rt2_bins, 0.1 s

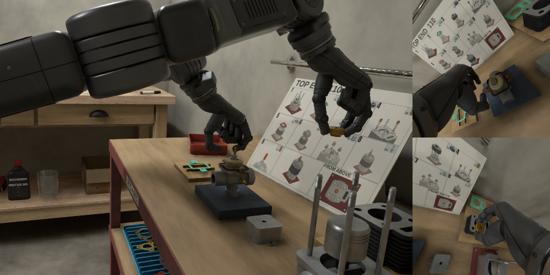R 733 -127 212, 0 0 -100, 100 -8 0, 19, tips 15 29 124, 24 62 125, 6 64 125, -10 43 55, -22 42 51. L 594 78 106, 0 0 -100, -98 -18 0, 14, tips 18 -26 106, 17 -67 107, 6 -44 74, -10 -40 66, -21 -40 59. Base. Camera 390 -718 329, 19 96 -22, 98 -18 6

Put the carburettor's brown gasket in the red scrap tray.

0 128 128 128 128 128 128 244 128 128 128 128 128 128 128 128 128 128 128 128 128 128 128 128 128 123 128 128 128 217 128 128 128 128 128 128 128 128 128 128 128 128 128 128 128 128 128 128
